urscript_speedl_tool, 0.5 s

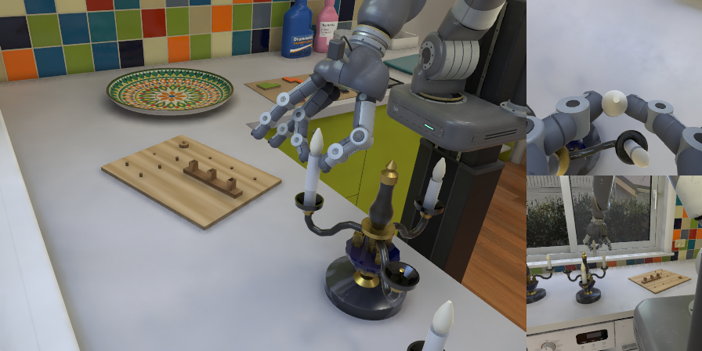R 102 325 636, -38 82 -43, -76 -1 65, 16, tips 0 -21 175, 30 95 176, 0 18 177, -30 99 175. Camera 609, 3 50 86, 100 -5 0

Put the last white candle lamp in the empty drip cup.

speedl(in_tool([0.049, -0.225, -0.037, 0.15, -0.01, -0.21]), a=5)
rq_move(254)
set_thumb([0.000, 0.000, 0.000])
set_index([0.000, 0.000, 0.000])
set_middle([0.000, 0.000, 0.000])
set_ring([0.000, 0.000, 0.000])
